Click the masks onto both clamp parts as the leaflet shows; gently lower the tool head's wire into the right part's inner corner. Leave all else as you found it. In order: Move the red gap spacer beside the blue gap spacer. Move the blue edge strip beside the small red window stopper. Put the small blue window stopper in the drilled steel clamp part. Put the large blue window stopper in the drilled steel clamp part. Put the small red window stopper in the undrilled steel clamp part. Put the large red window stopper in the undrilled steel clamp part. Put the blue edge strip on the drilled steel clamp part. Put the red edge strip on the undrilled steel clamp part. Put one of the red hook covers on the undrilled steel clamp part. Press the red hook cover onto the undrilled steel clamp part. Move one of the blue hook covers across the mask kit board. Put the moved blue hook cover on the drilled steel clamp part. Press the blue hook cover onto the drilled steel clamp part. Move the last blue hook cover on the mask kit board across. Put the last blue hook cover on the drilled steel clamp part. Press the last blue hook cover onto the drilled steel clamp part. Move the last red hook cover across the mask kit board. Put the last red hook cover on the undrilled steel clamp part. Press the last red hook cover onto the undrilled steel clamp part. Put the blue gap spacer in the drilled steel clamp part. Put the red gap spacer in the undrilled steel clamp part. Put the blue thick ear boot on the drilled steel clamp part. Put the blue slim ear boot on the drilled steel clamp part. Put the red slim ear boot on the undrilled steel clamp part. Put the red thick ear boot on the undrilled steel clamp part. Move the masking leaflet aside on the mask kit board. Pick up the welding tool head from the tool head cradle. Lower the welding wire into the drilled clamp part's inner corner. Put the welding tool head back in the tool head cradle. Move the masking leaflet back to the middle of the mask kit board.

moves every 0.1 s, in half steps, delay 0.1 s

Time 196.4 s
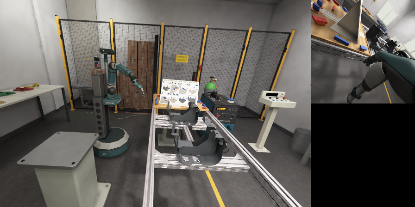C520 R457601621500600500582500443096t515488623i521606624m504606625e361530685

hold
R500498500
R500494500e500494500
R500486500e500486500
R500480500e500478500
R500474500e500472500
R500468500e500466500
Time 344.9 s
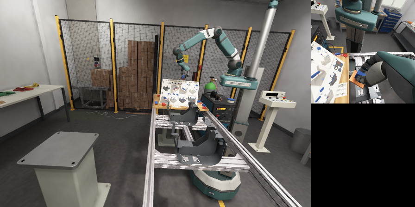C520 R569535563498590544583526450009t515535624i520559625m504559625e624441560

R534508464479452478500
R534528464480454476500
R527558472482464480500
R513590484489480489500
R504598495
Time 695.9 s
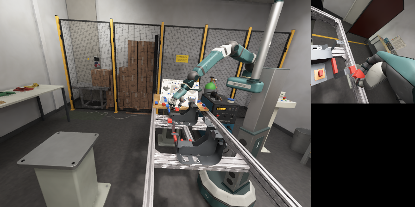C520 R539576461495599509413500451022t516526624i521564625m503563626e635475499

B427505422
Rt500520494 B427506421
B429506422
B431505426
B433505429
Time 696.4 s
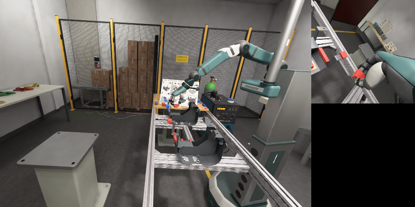C520 R541576477497599510403500476022t515526624i521564625m503563626e643475489

B435505431
B438504435
B443504441
B447503444
B452503450
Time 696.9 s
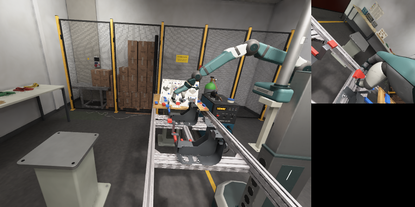C520 R548576491500599511400500504022t515526624i521564625m503563626e649475473

R500500500 B458503456
B464502463
B470502472
R500500500 B476501478
R500498500 B482501486
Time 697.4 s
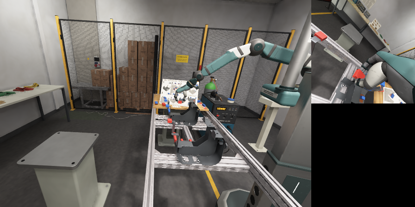C520 R553576498502599511402500519022t515526624i521564625m503563626e651475467

R499498499 B488501492
B495501497
R501500501 B493501502
B482501509
B467500519
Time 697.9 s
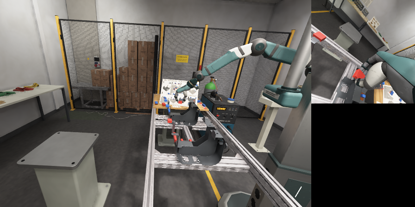C520 R553576497502599510402500522022t515526624i521564625m503563626e649475460

R498498487 B455499532
B446498539
R500500497 B440497542
B439497542
B441497539
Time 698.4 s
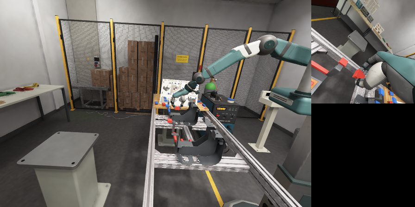C520 R539576452501599510401500512022t515526624i521564625m503563626e638475424

B447497534
R503498503 B456497529
B468498520
B482498510
R500500507
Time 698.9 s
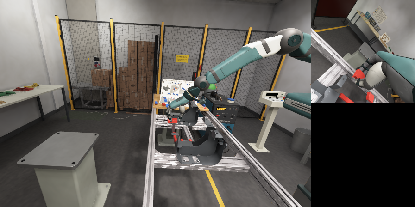C520 R530576410500599511400500502022t515526624i521564625m503563626e632475397

hold
hold
hold
R501498494
hold
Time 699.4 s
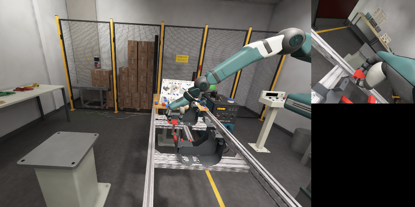C520 R530576410500599511400500502022t515526624i521564625m503563626e632475397

hold
R501500502
hold
hold
B500500500 E506500
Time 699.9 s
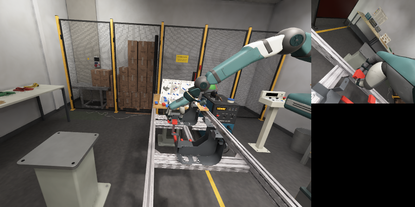C520 R530576411500599511400500502022t515526624i521564625m503563626e632475397

E523499
E550497
E581495
E610494
E634492
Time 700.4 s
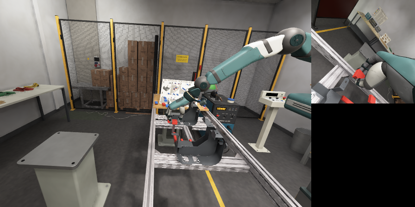C520 R530576411500599511400500502022t515526624i521564625m503563626e632475397

E651491
E661490
E663490
E657491
E642492
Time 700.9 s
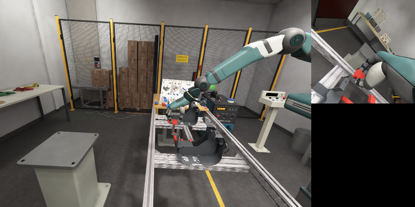C520 R530576411500599511400500502022t515526624i521564625m503563626e632475397

E620493
Ri500488496m501492496 E592494
E559496
hold
hold
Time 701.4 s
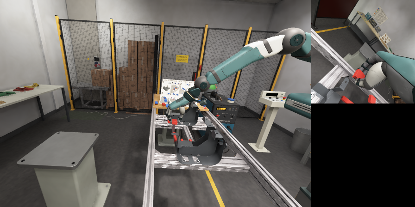C520 R530576411500599511400500502022t515526624i521564625m504563626e632475397

hold
hold
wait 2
R500502500
R500518500
R501536502
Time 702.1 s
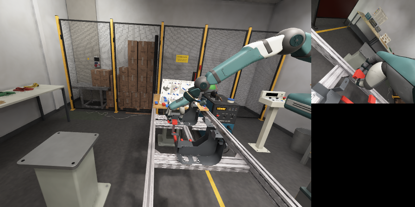C520 R530577411500599511400500502022t515526624i521563625m504563626e632475397

R501550502501498497500
R501552502
R503544501
R503528501
R500512500
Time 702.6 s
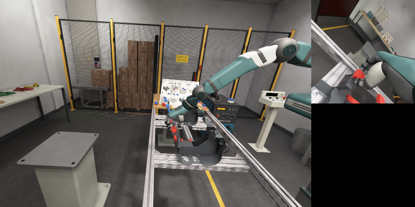C520 R531589411501599511400501501022t515526624i521563625m504563626e629484397

hold
hold
hold
R502502499
R502506499
R502510499
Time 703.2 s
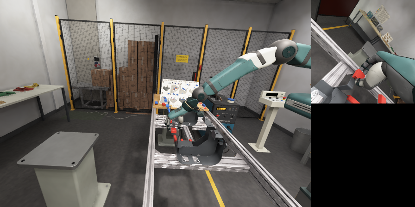C520 R531590411501599511400501501022t515526624i521563625m504563626e629485397

R500512500t502520494m500492497
R501512502
R503510501
R500506500
R500504500
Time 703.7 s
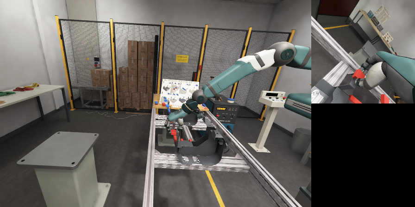C520 R531593411501599511400501501022t515526624i521564625m504563626e629487397

R500504500
R500504500
R502504499
R503506501
R503508501
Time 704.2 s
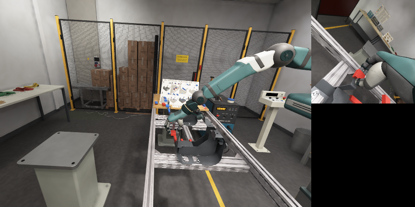C520 R530594411501599511400501501022t515526624i521564625m504564626e629489397

hold
R503508501501500497500
R502510499
R502512499
R500500500500500500500
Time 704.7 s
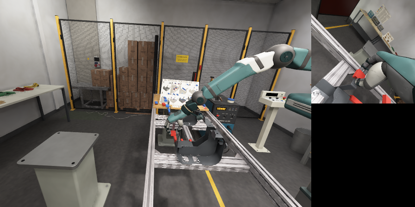C520 R530595411502599511400501501022t515526624i521563625m504563625e629490397

hold
hold
hold
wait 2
R503502501t502512497i500493498m500496498
Rt500502500i500499500m500499500
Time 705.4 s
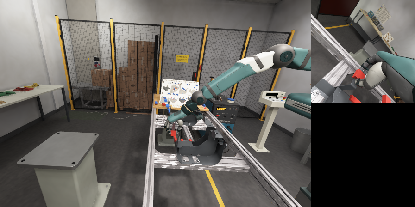C520 R530594411501599511400501501022t515526624i521563625m504563625e629489397

Rt500498500i500502500m500502500
Rt500496500i500504500m500504500
Rt500493500i500509500m500510500
Rt500493500i500510500m500511500
Rt500493500i500506500m500506500
